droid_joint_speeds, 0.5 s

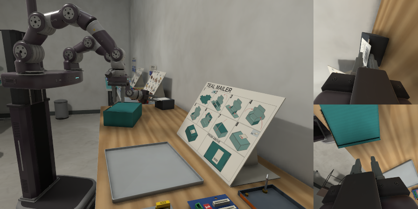R joints -4 33 31 73 -1 43 -87, 516 -159 161, 0 -1 -100, 100 2 0, 31. L joints 2 60 46 58 36 -62 -99, 631 322 81, 80 54 -25, -20 -15 -97, 20. Torso joints 783. Base. Camera 841 -1049 355, -14 96 -22, 99 15 3

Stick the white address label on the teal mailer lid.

[0.00, 0.00, 0.00, 0.00, 0.00, 0.00, 0.00, 0.67, 0.01, 0.01, -0.01, -0.01, 0.00, 0.01, 0.00, 1.00, 0.000, 0.000, 0.000, 0.000]
